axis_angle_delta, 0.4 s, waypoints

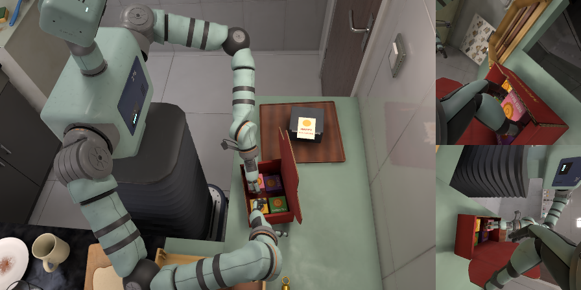R 476 -251 1016, 52 43 -74, -64 77 0, 81, tips 13 -10 103, 18 89 104, 3 90 105. L 411 -67 850, 17 4 -98, -23 97 0, 51, tips 13 -8 104, 17 -71 105, 3 -71 105. Base. Camera 472 -558 1873, -17 52 -84, 98 13 -12

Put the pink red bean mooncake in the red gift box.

right position: 0.0 0.0 0.0
left position: -0.1 0.1 -2.6; rotation: 0.01 -0.99 0.15 0.2; gripper: 3.6; thumb: 0.0 -1.1 -0.1; index: 0.0 0.8 0.0; middle: 0.0 0.4 -0.1
base: 0.0 0.0 0.0
